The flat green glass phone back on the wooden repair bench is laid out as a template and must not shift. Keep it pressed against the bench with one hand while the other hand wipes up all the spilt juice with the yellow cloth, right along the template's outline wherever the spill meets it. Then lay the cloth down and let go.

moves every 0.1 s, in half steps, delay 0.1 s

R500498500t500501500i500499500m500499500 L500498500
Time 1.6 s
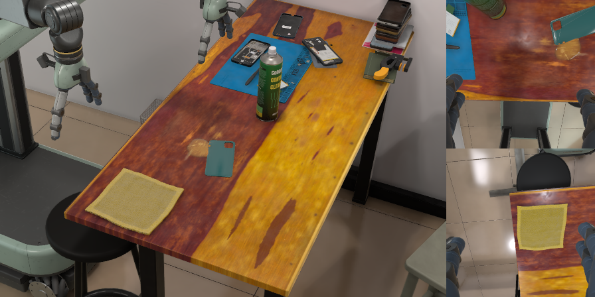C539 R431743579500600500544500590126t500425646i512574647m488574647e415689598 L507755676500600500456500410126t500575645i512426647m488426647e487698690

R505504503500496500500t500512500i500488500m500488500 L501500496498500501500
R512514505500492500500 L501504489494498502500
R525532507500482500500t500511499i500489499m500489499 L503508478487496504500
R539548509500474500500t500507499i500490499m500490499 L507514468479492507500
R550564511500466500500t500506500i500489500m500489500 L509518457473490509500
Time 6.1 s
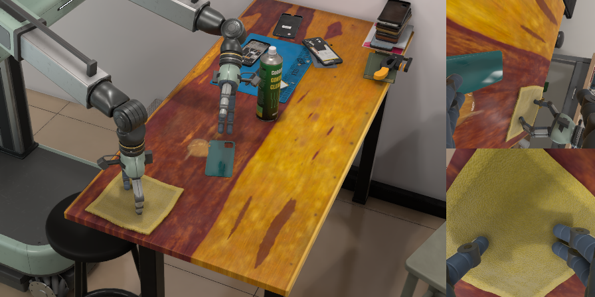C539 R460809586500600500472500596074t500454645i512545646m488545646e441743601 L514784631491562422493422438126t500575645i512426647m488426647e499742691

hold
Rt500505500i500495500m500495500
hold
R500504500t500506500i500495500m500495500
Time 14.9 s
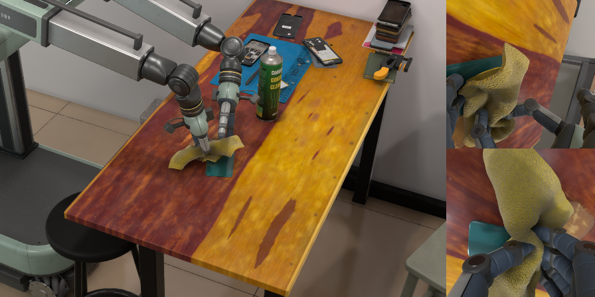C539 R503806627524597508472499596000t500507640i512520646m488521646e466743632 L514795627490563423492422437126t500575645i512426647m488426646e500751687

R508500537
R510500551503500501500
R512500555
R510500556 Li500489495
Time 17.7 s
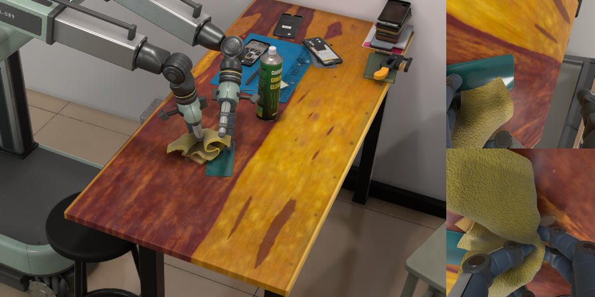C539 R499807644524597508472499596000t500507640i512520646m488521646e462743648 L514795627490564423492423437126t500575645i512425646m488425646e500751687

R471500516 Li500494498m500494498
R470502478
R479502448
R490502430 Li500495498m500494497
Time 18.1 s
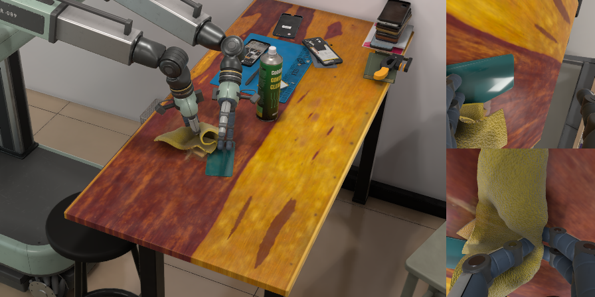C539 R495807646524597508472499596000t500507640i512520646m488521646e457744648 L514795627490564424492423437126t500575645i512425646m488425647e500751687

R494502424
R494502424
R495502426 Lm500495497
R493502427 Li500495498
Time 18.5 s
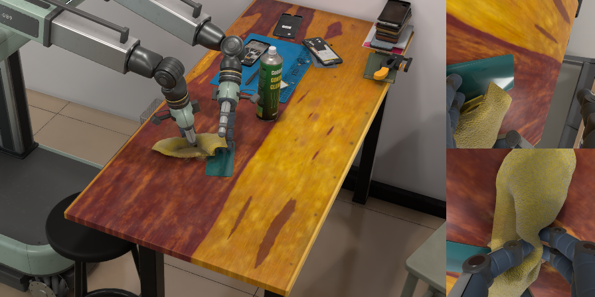C539 R494808634524597508472498596000t500507640i512520646m488521646e457744637 L514795627491564424492423437126t500575645i512425646m488426647e499751687

R492502437
R482502476 Li500495498
R476500516 Li500494497
R480500549
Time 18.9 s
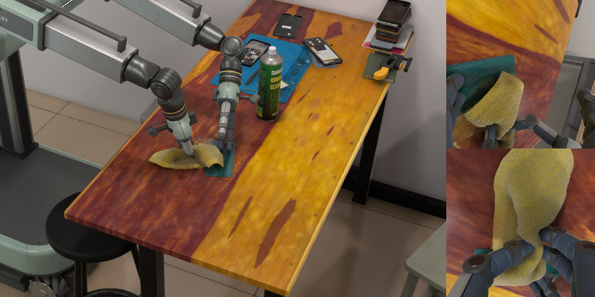C539 R492808625524597509472498596000t500507640i512520646m488521646e455744632 L514795627491564423492423437126t500575645i512427647m488426646e499751687

R490500560
R499502563 Lm500494498
R506500563 Li500493497
R510500562
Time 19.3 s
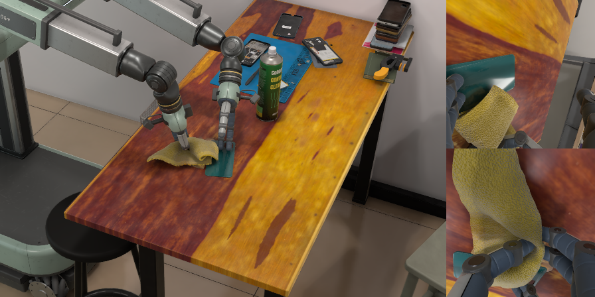C539 R490808635524597508472499596000t500507640i512520646m488521646e453744641 L514795627490564423492423437126t500575645i512427647m488426646e500751687

R510500558
R506500538
R504500520
Li500493497
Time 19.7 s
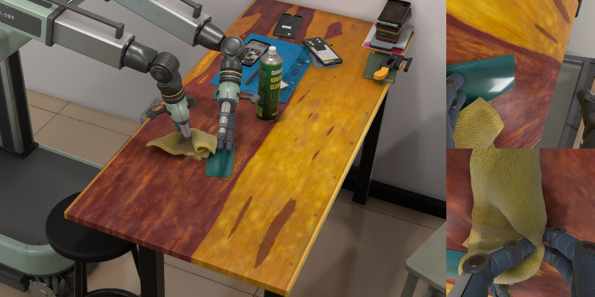C539 R491808644524597508472499596000t500507640i512520646m488521646e454744648 L514795627490564423492423437126t500575645i512426647m488426647e500751687

hold
hold
R498486492
R493468485499500503500 Lm500493498
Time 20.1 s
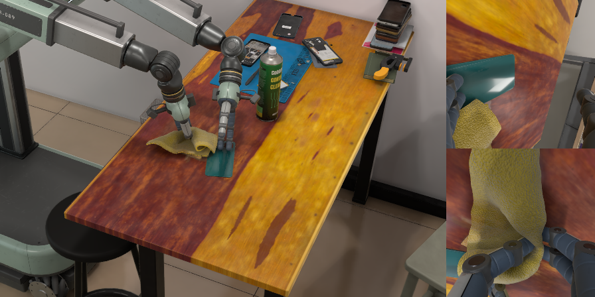C539 R491808645524597508472499596000t500507640i512520646m488521646e454744647 L514795627490564423492423437126t500575645i512426647m488426647e500751687

R488444475
R482426464497500505500 Li500493497m500493497
R474420445498500507500
R468428426497500509500
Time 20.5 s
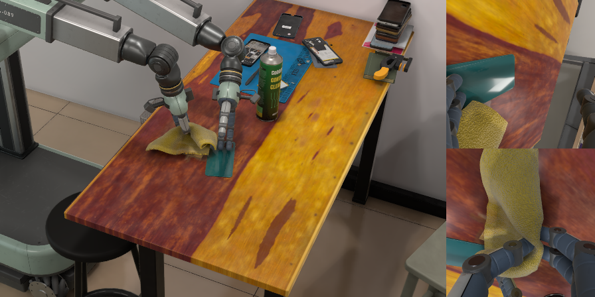C539 R489798640522597507472499596000t500507640i512520646m488521646e452734643 L514795627490564423492423437126t500575645i512426646m488427647e500751687

R460448408497500511500
R456470397496500514500
R454486391494500515500
R453496389494500515500
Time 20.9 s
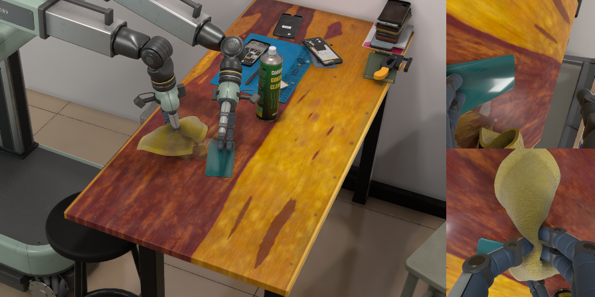C539 R481789624515599505472499596000t500507640i512520646m488521646e450727630 L514795627491564423492423437126t500575645i512426646m488426647e500751687

R453500387494500515500
R453500389494500515500 Lm500493496
R455506393495500516500
R459512400495500516500 Li500494498
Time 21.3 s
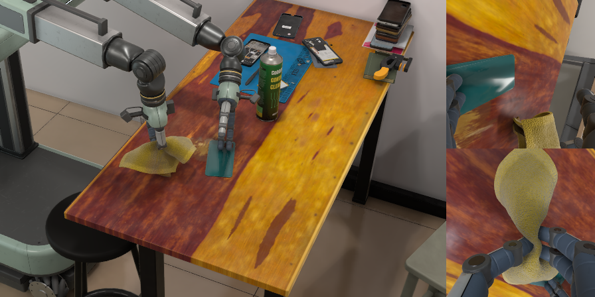C539 R473789605507600502472500596000t500507640i512520646m488521646e448727615 L514795627491564423492423437126t500575645i512426646m488426646e499751687

R464524415 Lm500493497
R472536433498500507500
R479552454 Lm500494498
R486562471
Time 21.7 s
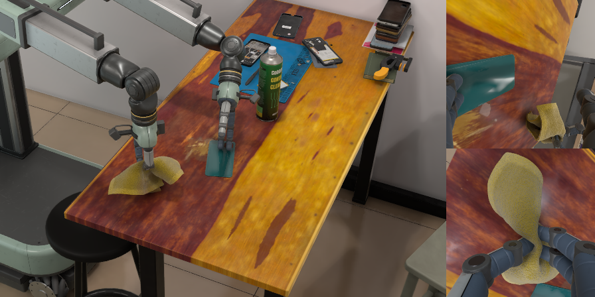C539 R467794590501600501472500596000t500507640i512520646m488521646e446732604 L514795627491564423492423437126t500575645i512426647m488425646e499751687

R492560482 Lm500495498
R496550487 Lm500495498
R498530492 Li500495497
hold
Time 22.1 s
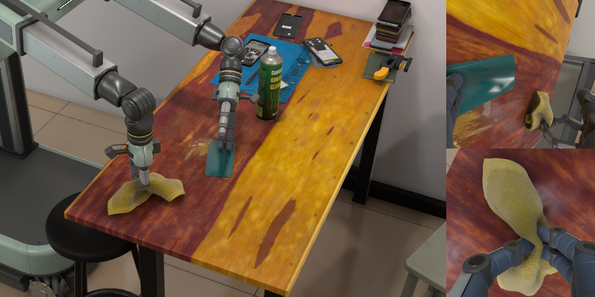C539 R465804587500600500472500596000t500507640i512520646m488521646e446740602 L514795627491564424492423437126t500575645i512426647m488425646e500751687

hold
R502500499
Lm500494498
hold
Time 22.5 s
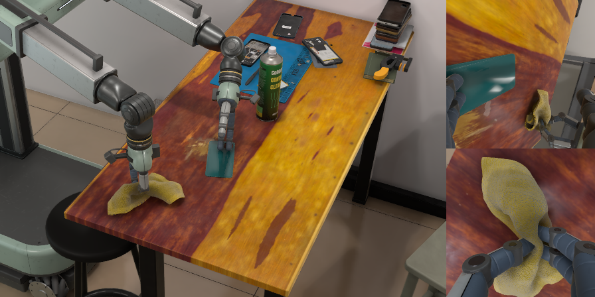C539 R465805587500600500472500596000t500507640i512520646m488521646e445740602 L514795627490564423492423437126t500575645i512426646m488427647e500751687

Li500494498
Lm500493497
R502502499
Li500493497
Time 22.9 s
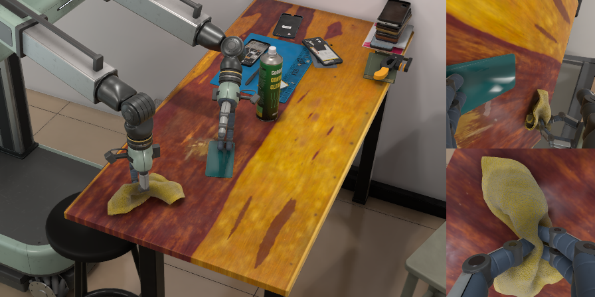C539 R465805587500600500472500596000t500507640i512520646m488521646e446740602 L514795627490563423492423437126t500575645i512426647m488427647e500751687

hold
Lm500492497
hold
hold
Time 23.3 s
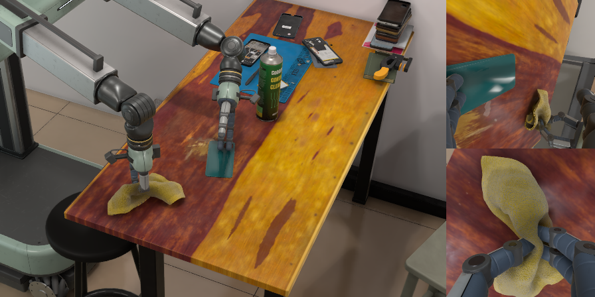C539 R465805586500600500472500596000t500507640i512520646m488521646e446740602 L514795627491563423492423437126t500575645i512426647m488427647e500751687

R503486503499504498500 Lm500492496
R507468508501508496500
R511442515499512492500
R513422521500516487500
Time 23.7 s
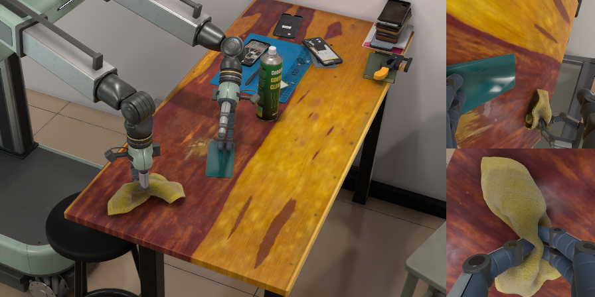C539 R465802587502600500475500597000t500507640i512520646m488521646e445736603 L514795627490563423492423437126t500575645i512426647m488427647e500751687

R520412536501522485500 Lm500492496
R529414550502526480500
R537436562501530479500
R541460567501532477500 Lm500492496
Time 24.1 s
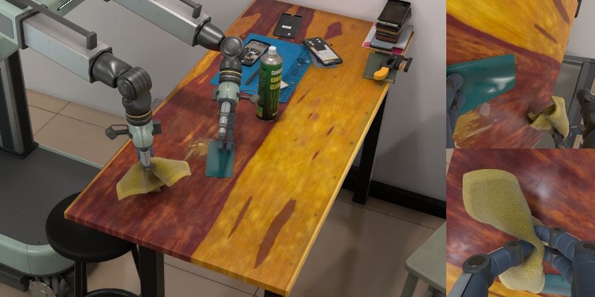C539 R469787594512599500488502599000t500507640i512520646m488521646e442725611 L514795627491563423492423437126t500575645i512426646m488426646e499751687

R547480573503532476500
R551492580503534476500 Lm500492497
R553502586503534476500
R551508585503532476500
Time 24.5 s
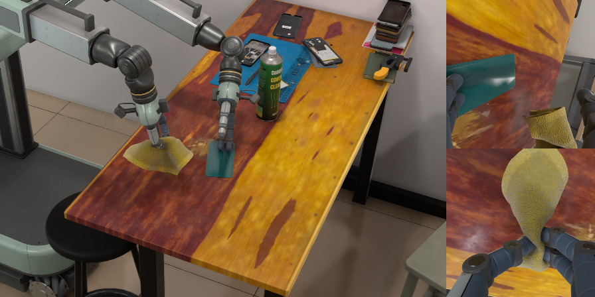C539 R478784607525597497509501600000t500507640i512520646m488521646e441724624 L514795627491563423492423437126t500575645i512426646m488426646e499751687

R548522577501530477500
R540536565502524480500
R529560543500516487500
R514576523
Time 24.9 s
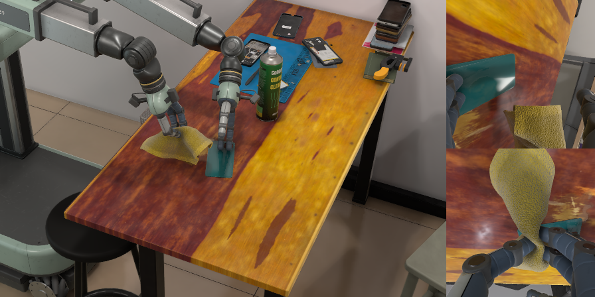C539 R486788620537593492525498597000t500507641i512520646m488521646e442731637 L514795627490563423492423437126t500575645i512426646m488426647e500751687

R506580506 Li500493498
R503570501
R502558499
R500548500 Li500493497
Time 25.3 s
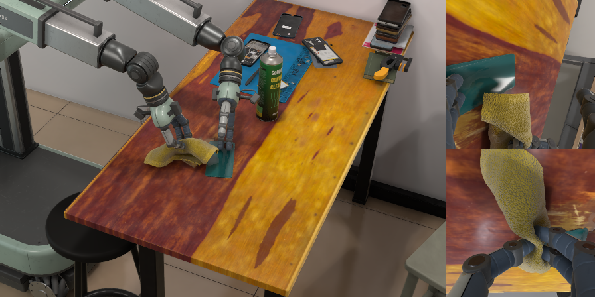C539 R487801622538592491527498596000t500507641i512520646m488521646e442741638 L514795627491563423492423437126t500575645i512426647m488425646e500751687

R500530500
Li500493496
Lm500493497
hold
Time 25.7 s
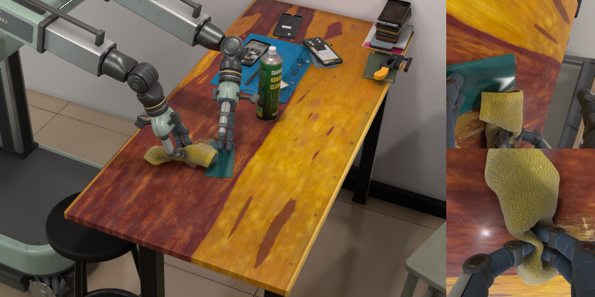C539 R487806622538592491527498596000t500507641i512519646m488521646e442744638 L514795627491564423492423437126t500575645i512426647m488425646e500751687

hold
Lm500493497
R508502506502500499500
R523500518
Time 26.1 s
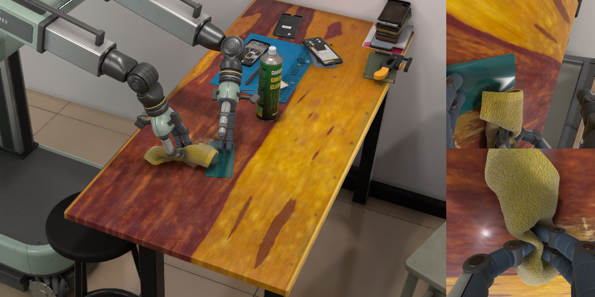C539 R487806622538592491527498596000t500507641i512519646m488521646e442744638 L514795627490564423492423437126t500575645i512426647m488426647e500751687

R537500522
R546500512
R550500499
R549500488
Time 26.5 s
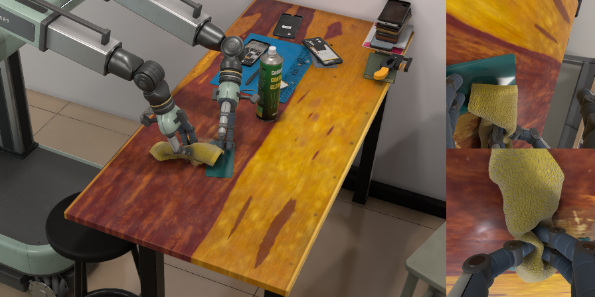C539 R493806624538592492527497596000t500507640i512519646m488521646e449745639 L514795627490564423492423437126t500575645i512426647m488426647e500751687

R543500497
R530500515 Lm500494497
R518500536
R510500549
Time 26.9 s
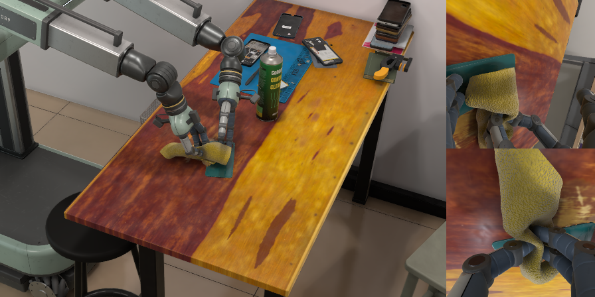C539 R500806625538592492527497596000t500507640i512519646m488521646e454745640 L514795627490564423492423437126t500575645i512426647m488426646e500751687

R508500556
R506502557
R505500555 Lm500494498
R507500553
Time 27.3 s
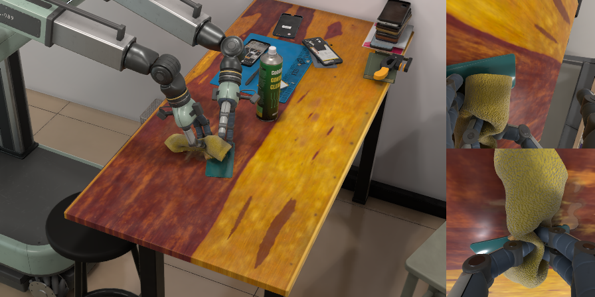C539 R501806635538592492527497596000t500507640i512519646m488521646e454744648 L514795627491564423492423437126t500575645i512426647m488426646e500751687

R506500551
R507502548
R507500546
R507500546
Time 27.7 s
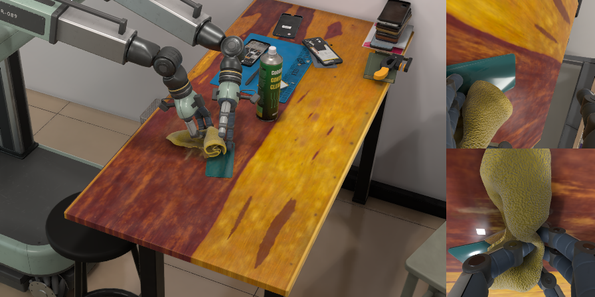C539 R502806644538592492527497596000t500507640i512520646m488521646e455745656 L514795627490564423492423437126t500575645i512426647m488426647e500751687

R514500542
R524500534
R530500515
R528500489
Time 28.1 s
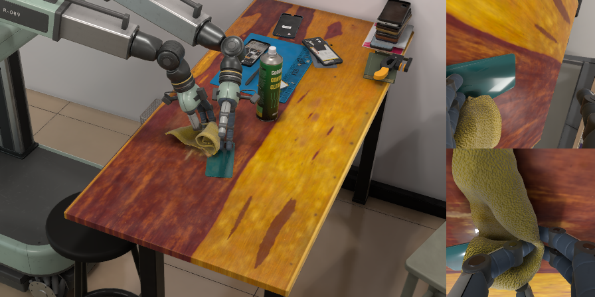C539 R504806650538592492527497596000t500507640i512520646m488521646e458745661 L514795627490564423492423437126t500575645i512426647m488426647e500751687

R515502474
R493502473
R475500483
R465500490
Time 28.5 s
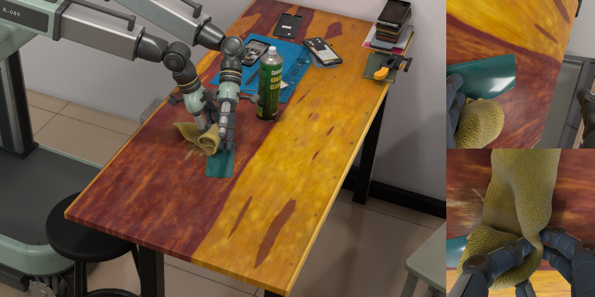C539 R506806647538592492527497596000t500507640i512520646m488521646e458745658 L514795627490564423492423437126t500575645i512426647m488426647e500751687

R461500496
R460502498
R460502498
R460502500 Lm500494497
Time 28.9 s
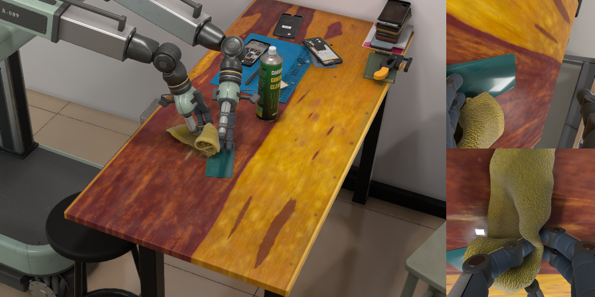C539 R499806647538592492527497596000t500507640i512520646m488521646e451745658 L514795627490564423492423437126t500575645i512426647m488426647e500751687

R458500501
R459500503
R457502503
R457502503
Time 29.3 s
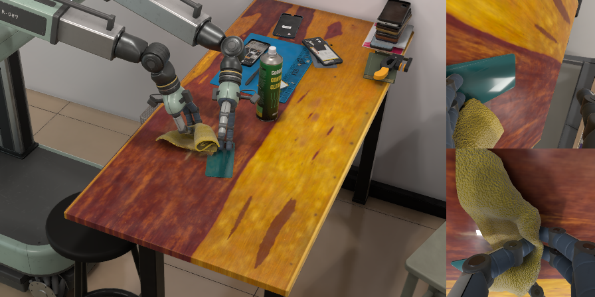C539 R492806647538592492527497596000t500507640i512520646m488521646e444744658 L514795627490564423492423437126t500575645i512426647m488426646e500751687

R464500493
R479500473
R494500456
R502502447
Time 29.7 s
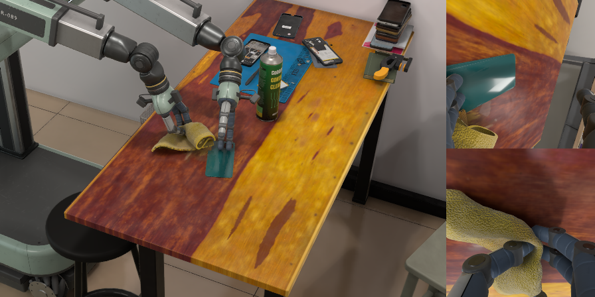C539 R486806645538592492527497596000t500507640i512520646m488521646e439745656 L514795627491564423492423437126t500575645i512426647m488426646e500751687

R505500444
R503500444
R506500448
R511502450
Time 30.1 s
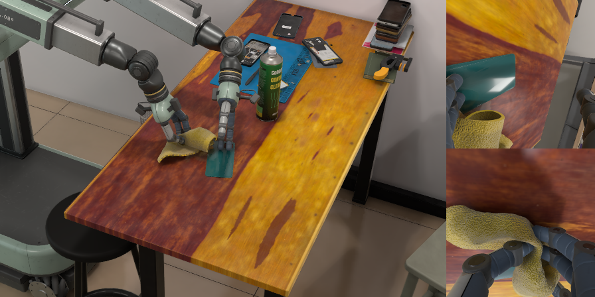C539 R486807635538592492527497596000t500507640i512520646m488521646e441745648 L514795627491564423492423437126t500575645i512426647m488426646e500751687

R516502451 Lm500494498
R517502448
R513500456
hold
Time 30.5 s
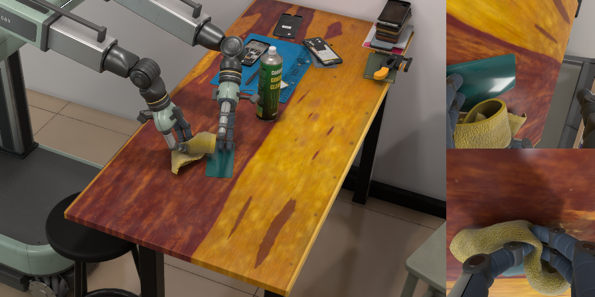C539 R489807627538592492527497596000t500507640i512519646m488521646e444745640 L514795627490564423492423437126t500575645i512426647m488426647e500751687

hold
hold
hold
Li500494497
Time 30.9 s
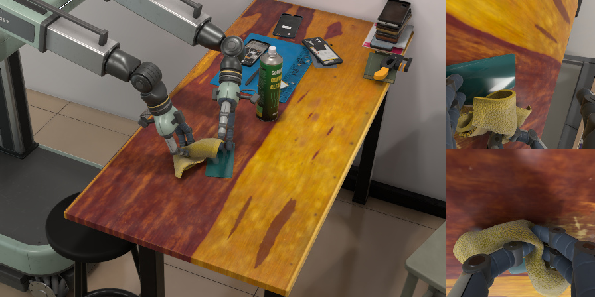C539 R489807624538592492527497596000t500507640i512520646m488521646e444745639 L514795627490564423492423437126t500575645i512426647m488426647e500751687

Lm500494497
hold
hold
L500512500
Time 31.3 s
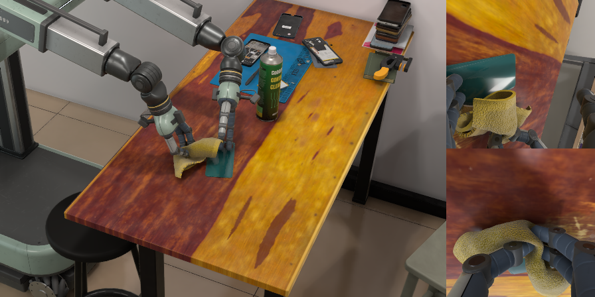C539 R489807624538592492527497596000t500507640i512520646m488521646e444745639 L514795627490564423492423437126t500575645i512426646m488426647e500751687

hold
L499512503
L499512504
hold
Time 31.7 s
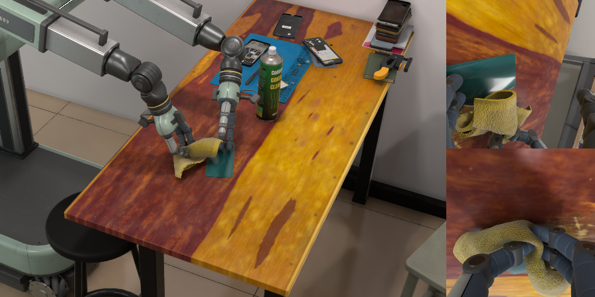C539 R489807624538592492527497596000t500507640i512520646m488521646e444745639 L514795627490563423492423437126t500575645i512426646m488427647e500751687

hold
Lm500492497
Li500492497
hold
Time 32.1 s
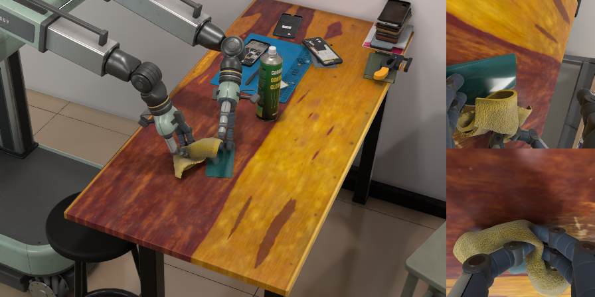C539 R489807624538592492527497596000t500507640i512520646m488521646e444745639 L514795628490563423492422437126t500575645i512427647m488428647e500751688

Lm500491496
R499498498
R496488495501498502500 Li500491497m500490496
R492472488501496502500
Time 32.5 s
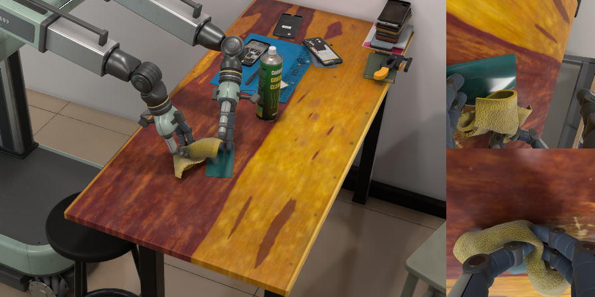C539 R489807624538592492527497596000t500507640i512520646m488521646e444745639 L514795628490563423492422437126t500575645i512427647m488428647e500751688

R486448477499492504500
R478428465498490507500
R470426453499486511500 Li500490495m500490495
R464434442499480515500
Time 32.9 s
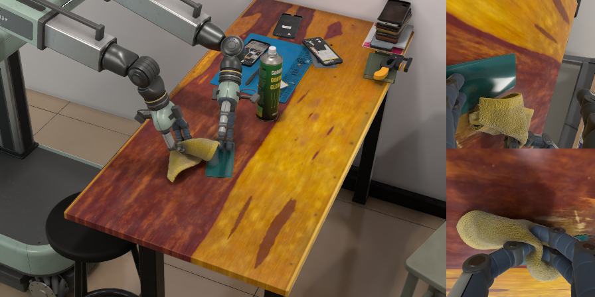C539 R486797620536593494522498597000t500507640i512520646m488521646e442735634 L514795628491563423492422437126t500575645i512427648m488427647e500751688

R464454436500474519500
R464470436499470523500 Lm500489495
R464484434498468526500
R463492432498466526500 Li500490495
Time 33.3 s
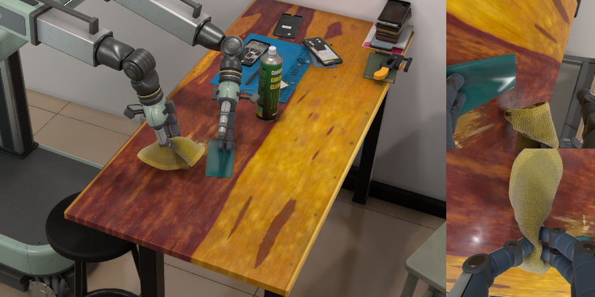C539 R479790609525597498507500600000t500507640i512520646m488521645e443728622 L514795628491563423492422438126t500575645i512427647m488427647e500751688

R463498430498466526500i500479492
R465502431498466526500 Li500490495
R467506437498466526500
R472512446497468524500 Li500490496m500489495
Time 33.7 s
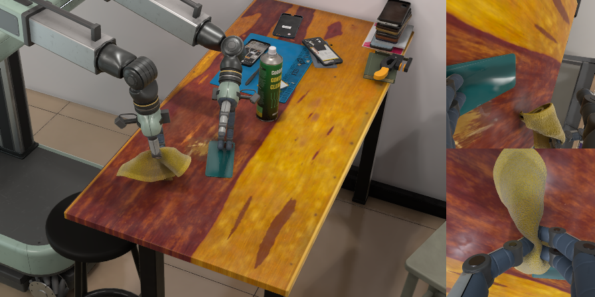C539 R472790598510599500486501599000t500507640i512520646m488521645e446727611 L514795628490563423492422437126t500575645i512426646m488427647e500751688

R474522452497476518500
R476534457499486511500
R478548465
R483558474499498503500 Lm500489495
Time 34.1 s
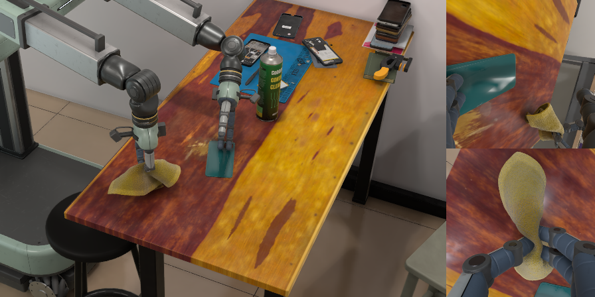C539 R467794589501600500473500596000t500507640i512520646m488521645e447732603 L514795628490563423492422437126t500575645i512426647m488426647e500751688

R490558482
R494552489
R498534492 Li500490495
hold
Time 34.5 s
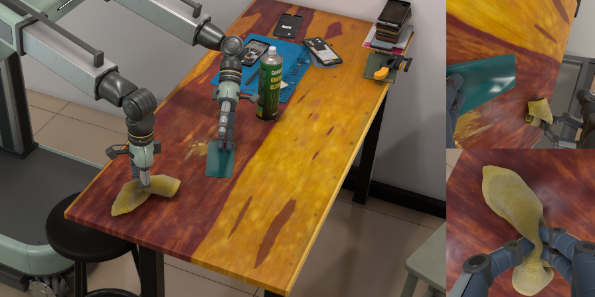C539 R465804586500600500472500596000t500507640i512520646m488521645e446740601 L514795628491563423492422437126t500575645i512426647m488426647e500751688

hold
hold
hold
hold
